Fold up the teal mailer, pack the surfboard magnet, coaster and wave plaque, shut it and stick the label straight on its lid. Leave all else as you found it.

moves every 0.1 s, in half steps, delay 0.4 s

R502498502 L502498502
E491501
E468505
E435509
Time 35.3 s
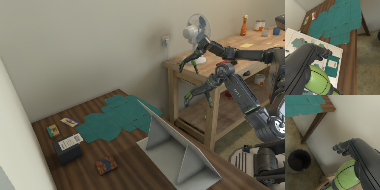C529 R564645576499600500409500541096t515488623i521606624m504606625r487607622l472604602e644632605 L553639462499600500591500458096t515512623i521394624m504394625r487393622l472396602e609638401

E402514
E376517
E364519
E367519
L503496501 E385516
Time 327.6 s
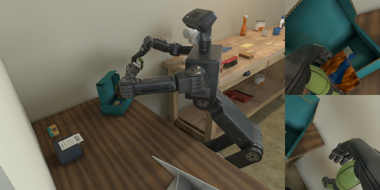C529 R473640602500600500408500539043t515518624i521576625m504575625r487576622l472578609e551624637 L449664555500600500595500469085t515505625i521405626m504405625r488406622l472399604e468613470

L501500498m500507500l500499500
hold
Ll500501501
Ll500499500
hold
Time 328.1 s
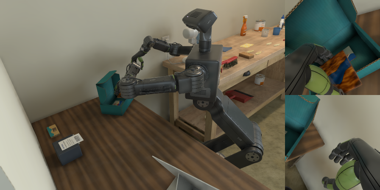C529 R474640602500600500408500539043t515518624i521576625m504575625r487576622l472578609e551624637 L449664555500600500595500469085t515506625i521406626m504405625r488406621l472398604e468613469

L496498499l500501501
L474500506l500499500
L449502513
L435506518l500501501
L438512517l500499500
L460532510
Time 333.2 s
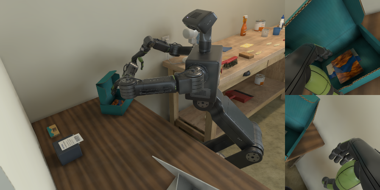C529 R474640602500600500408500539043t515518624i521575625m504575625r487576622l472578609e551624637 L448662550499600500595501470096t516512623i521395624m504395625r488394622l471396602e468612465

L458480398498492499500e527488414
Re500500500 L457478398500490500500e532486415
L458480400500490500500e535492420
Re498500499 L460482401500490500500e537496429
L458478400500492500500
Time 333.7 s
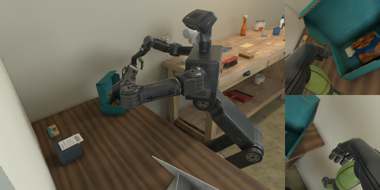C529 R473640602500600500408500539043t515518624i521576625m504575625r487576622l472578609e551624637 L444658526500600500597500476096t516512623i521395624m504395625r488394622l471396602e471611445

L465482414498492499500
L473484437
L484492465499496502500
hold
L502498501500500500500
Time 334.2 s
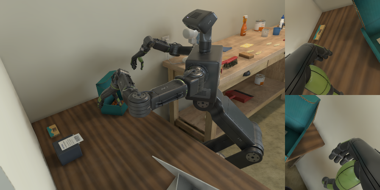C529 R473640602500600500408500539043t515518624i521576625m504575625r487576622l472578609e551624637 L432653499500600500599500485096t516512623i521395624m504395625r488394622l471396602e482609423

hold
hold
L502496499
L503496497 B500500499
L503498495500498500500 B500500497
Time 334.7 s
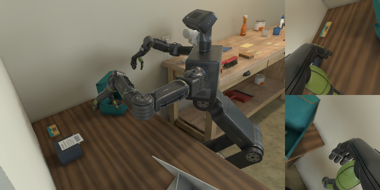C529 R473640602500600500408500539043t515518624i521576625m504575625r487576622l472578609e551624637 L429652493500600500599500487096t516512623i521395624m504395625r488394622l471396602e485609418

L504498493 B500500496
L504498491500498500500 B500501495
L505498487500498500500 B500501494
L506498485500496500500 B500501492
L506498483500496502500 B500501491
L507496481500496502500 B500501490
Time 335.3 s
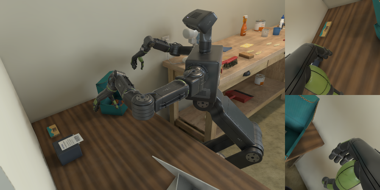C529 R474640603500600500408500539043t515518624i521576625m504575625r487576622l472578609e552624637 L429652492500600500599500487096t516512623i521395624m504395625r488394622l471396602e485609418

L507496477500496500500 B500501489
L507498477500494500500 B500501487
L507498475500494500500 B501501486
L509498473500494500500 B501501486
L510496469498494500500 B500501485
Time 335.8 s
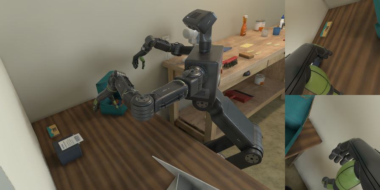C529 R477640605500600500409500542043t515518624i521576625m504575625r487576622l472578609e556624637 L429652492500600500599500487096t516512623i521395624m504395625r488394622l471396602e485609417

L510496469498494500500 B500501483
L512496466500494500500 B500502482
L511498465500492500500 B500502482
L509498463500492500500 B500502481
L509496461500492500500 B501502480
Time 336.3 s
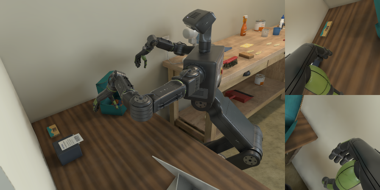C529 R481640610500600500412500547043t515518624i521576625m504575625r487576622l472578609e561624638 L429652492500600500599500487096t516512623i521395624m504395625r488394622l471396602e483610417

L510496461500492500500 B501502479
L512498461500492500500 B500501479
L513498459500490500500 B500501478
L515496455500490500500 B500502477
L514498455500492500500 B500503477
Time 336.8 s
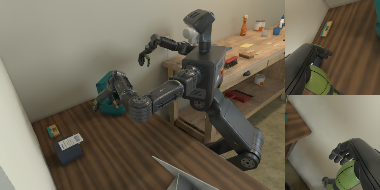C529 R487640616500600500415500553043t515518624i521575625m504575625r487576622l472578609e569624638 L429652492500600500599500487096t516512623i521395624m504395625r488394622l471396602e482610417

L513498454498490500500 B500502477
L512498454498490500500 B501502476
L514496454500490500500 B501502475
L513496454500490500500 B501502475
L514496451500490500500 B500502476
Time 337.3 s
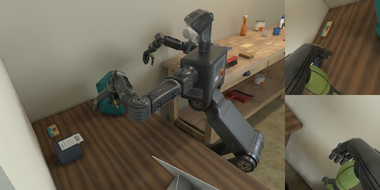C529 R496640622500600500420500560043t515518624i521576625m504575625r487576622l472578609e579624637 L429652492500600500599500487096t516512623i521395624m504395625r488394622l471396602e481610416

L515496451500490500500 B500502475
L514498451500490500500e536506471 B500502475
L513498452500490500500e535508472 B500502475
L515498454498490500500e537506471 B500503475
L514496454498490500500e539504474 B501503475
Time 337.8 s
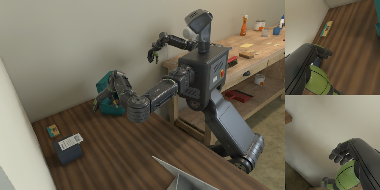C529 R505640628500600500426500567043t515518624i521576625m504575625r487576622l472578609e590624636 L429652492500600500599500488096t516512623i521395624m504395625r488394622l471396602e481610416

L513496453500490500500e541506475 B501502476
L512496453500490500500e540506476 B501502476
L513498455500490500500 B500502476
L513498456500492500500 B500502476
L514498456500492500500 B500502477
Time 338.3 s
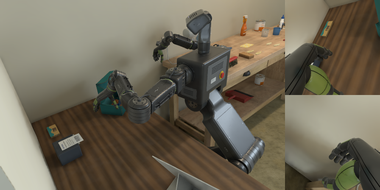C529 R516640633500600500432500574043t515518624i521575625m504575625r487576622l472578609e600625633 L429652491500600500599500487096t516512623i521395624m504395625r488394622l471396602e481611416

L513496455500490500500 B500502478
L511498458500490500500 B500502478
L511498459498492501500 B501502479
L511496461498492501500 B501502480
L511496463500492500500e535508484 B500502480
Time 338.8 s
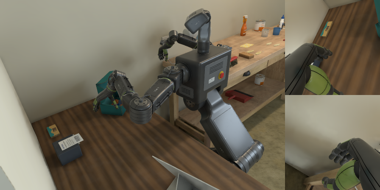C529 R527640638500600500440500580043t515518624i521575625m504575625r487576622l472578609e612624629 L429652491500600500599500487096t516512623i521395624m504395625r488394622l471396602e483613417

L511498464500492500500e536510481 B500501481
L510498464500492500500e531508487 B500501482
L511496468500494500500 B500501483
L510496470500494500500 B500502483
L508498471500494500500 B501502484
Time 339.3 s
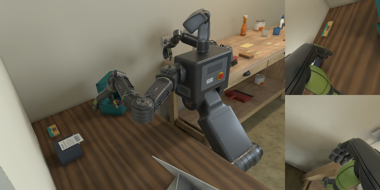C529 R536640641500600500447500585043t515518624i521576625m504575625r487576622l472578609e620624625 L429652491500600500599500488096t516512623i521395624m504395625r488394622l471396602e485614418

L506498474500494500500 B501501486
L507498477500494500500 B500501487
L508498479498496501500 B500501488
L508498479498496501500 B500501489
L504498480500496500500 B500501490
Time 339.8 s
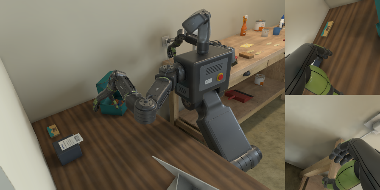C529 R544640642500600500452500587043t515518624i521576625m504575625r487576622l472578609e625624622 L429652491500600500599500487096t516512623i521395624m504395625r488394622l471396602e487615419

L504498485500496500500 B500501491
L505498487 B500501493
L504496491500498500500 B500500494
L505496493500498500500e506510499 B500500495
L504498494500498500500e504510500 B500500496
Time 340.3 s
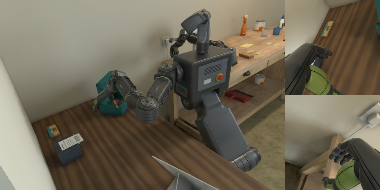C529 R549640643500600500456500590043t515518624i521576625m504575625r487576622l472578609e630624619 L429652491500600500599500487096t516512623i521395624m504395625r488394622l471396602e489615420

Le505500497
L501498497
hold
hold
hold
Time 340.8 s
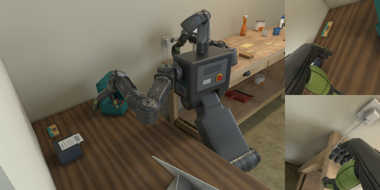C529 R552640644500600500457500590043t515518624i521576625m504575625r487576622l472578609e632624618 L429652492500600500599500487096t516512623i521395624m504395625r488394622l471396602e489616421

L456514511503494501500
L411530519505486502500
L393538524507484501500
L393538524508484503500e429506541
L393536524507484505500e433512544
